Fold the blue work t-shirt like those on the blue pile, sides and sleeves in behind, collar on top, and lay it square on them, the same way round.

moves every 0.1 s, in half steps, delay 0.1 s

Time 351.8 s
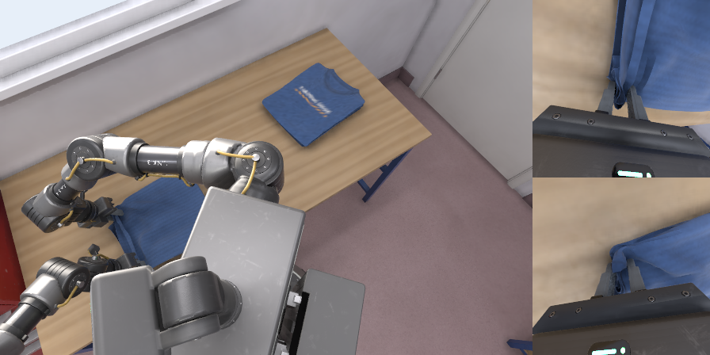C566 R364758328518596521583473548018e398657332 L390758285519596522583472549018e364656220

R508506506506500492495 L505506503503500493495
R508508506506500492500 L507506503503502493500
R507506503506500492492 L505506503505502494492
R507506503507500495493 L507504503504500495492
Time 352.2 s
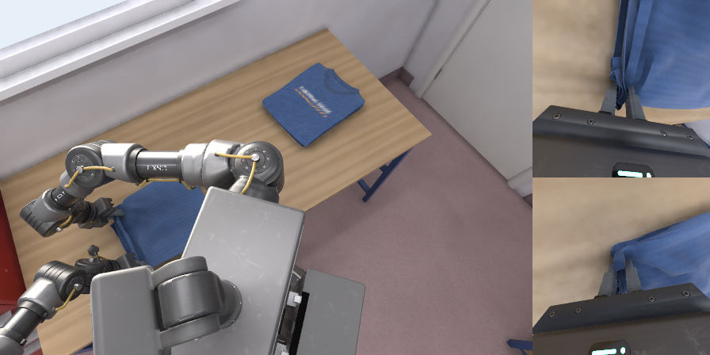C566 R365758329523594525582468547008e398659327 L391757285523594525582468547011e364658218

R505506504 L504506500502500496495
L504508502501500498495
L502508501501500498495
L502506501498500499500
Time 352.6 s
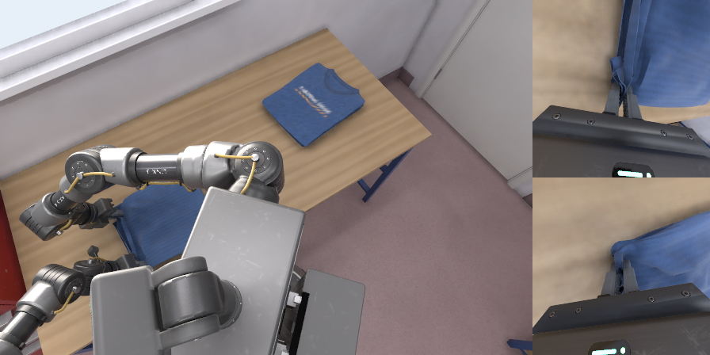C566 R365758329523593527582466546008e398660326 L391757285524593527582466546008e363658216

R501508503
hold
hold
L500508500
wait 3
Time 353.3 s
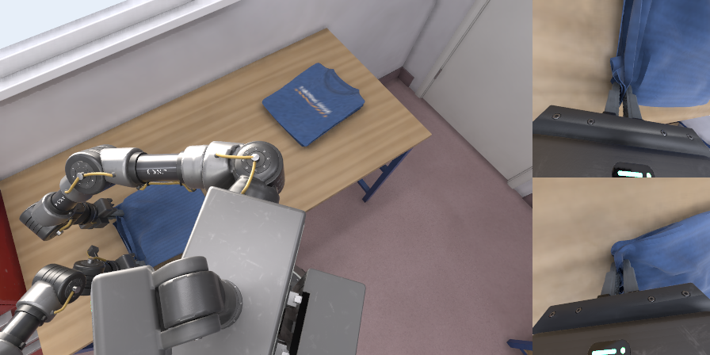C566 R365758329524593527582466546008e398660326 L391757285524593526582466547008e363658216

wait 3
R502504501 L502504501
R504496502 L502498501
R503486504497500501500 L504488502
R503476504496500503500 L504476502
R503468504496500505500 L505468503
